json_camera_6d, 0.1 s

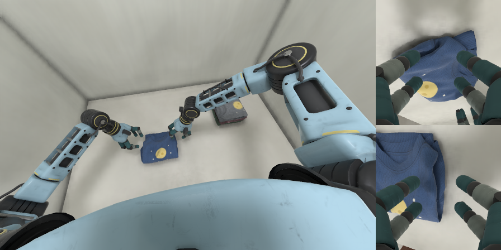R -54 48 665, -32 53 79, 93 0 38, 40, tips 18 -28 131, 19 28 131, -19 28 131, -19 -29 131. L -261 77 632, 30 44 85, 20 -90 40, 40, tips 18 28 131, 19 -28 131, -19 -28 131, -19 28 131. Base. Camera 1480, 0 -50 -87
{"right": {"position": [-0.054, 0.048, 0.665], "rotation": [-0.200, -0.848, 0.490, 0.926, 0.000, 0.378], "gripper": 0.040, "thumb": [0.018, -0.028, 0.131], "index": [0.019, 0.028, 0.131], "middle": [-0.019, 0.028, 0.131], "ring": [-0.019, -0.029, 0.131]}, "left": {"position": [-0.261, 0.077, 0.632], "rotation": [-0.933, -0.048, 0.356, 0.197, -0.896, 0.397], "gripper": 0.040, "thumb": [0.018, 0.028, 0.131], "index": [0.019, -0.028, 0.131], "middle": [-0.019, -0.028, 0.131], "ring": [-0.019, 0.028, 0.131]}, "base": [0.000, 0.000, 0.000]}

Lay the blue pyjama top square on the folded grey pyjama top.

{"right": {"position": [-0.056, 0.048, 0.664], "rotation": [-0.200, -0.849, 0.490, 0.937, -0.019, 0.349], "gripper": 0.040, "thumb": [0.018, -0.028, 0.132], "index": [0.019, 0.028, 0.131], "middle": [-0.019, 0.029, 0.131], "ring": [-0.019, -0.029, 0.130]}, "left": {"position": [-0.259, 0.077, 0.631], "rotation": [-0.892, -0.214, 0.398, 0.359, -0.871, 0.337], "gripper": 0.040, "thumb": [0.018, 0.028, 0.132], "index": [0.019, -0.028, 0.131], "middle": [-0.019, -0.028, 0.131], "ring": [-0.019, 0.028, 0.131]}, "base": [0.000, 0.000, 0.000]}
